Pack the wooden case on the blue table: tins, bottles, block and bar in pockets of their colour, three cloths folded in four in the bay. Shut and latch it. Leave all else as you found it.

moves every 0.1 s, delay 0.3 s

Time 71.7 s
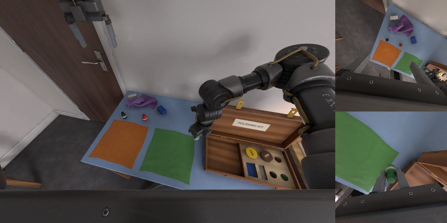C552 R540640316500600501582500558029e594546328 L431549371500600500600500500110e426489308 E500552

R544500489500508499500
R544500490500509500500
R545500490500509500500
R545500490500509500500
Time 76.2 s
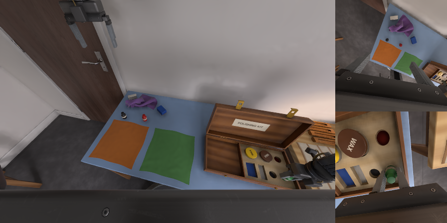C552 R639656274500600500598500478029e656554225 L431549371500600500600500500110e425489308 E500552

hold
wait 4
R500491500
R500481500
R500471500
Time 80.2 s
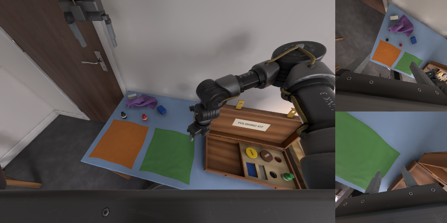C552 R533640320501600500582500557054e588545330 L431548371500600500600500500110e426488308 E500552

hold
hold
hold
B500500501
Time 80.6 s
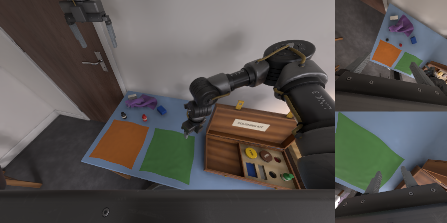C552 R528641323500600500582500557054e582545331 L431549371500600500600500500110e425489308 E500552

R500499500 B500500509
B500500524
L498500499 B500500543
L496500499 B500500558
R497500500 L495500499 B500500568
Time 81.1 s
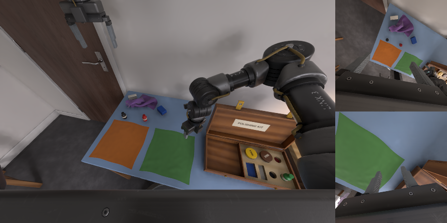C552 R528641323500600500582500557054e582545331 L431549371500600500600500500110e425489308 E500552

B500500572
B500500570
B500500564
B500500554
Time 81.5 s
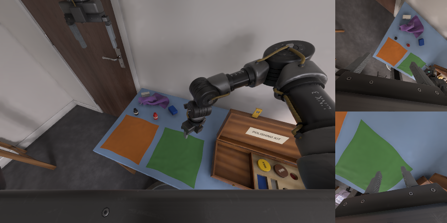C552 R528641323500600500582500557054e579545333 L430549371500600500600500500110e422489305 E500552

B500500538
L502500500 B500500521
R502500500
L504500501
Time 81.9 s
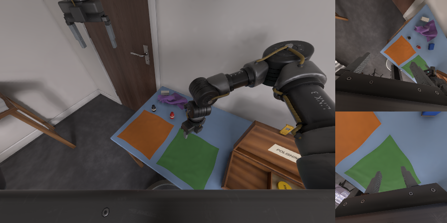C552 R528641323500600500582500557054e581545332 L430549371500600500600500500110e424489307 E500552

hold
L501500500
hold
hold
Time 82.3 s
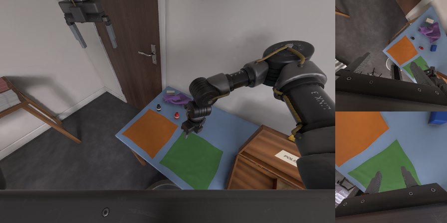C552 R528641323500600500582500557054e582545331 L431549371500600500600500500110e425489308 E500552

hold
hold
R499500507500501500500
R496500515
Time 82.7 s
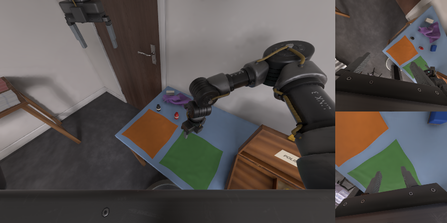C552 R528641323500600500582500557054e582545331 L431549371500600500600500500110e425489308 E500552

R492500524500502500500
R490501530500503500500
R489501535500504500500
R488501538500504500500
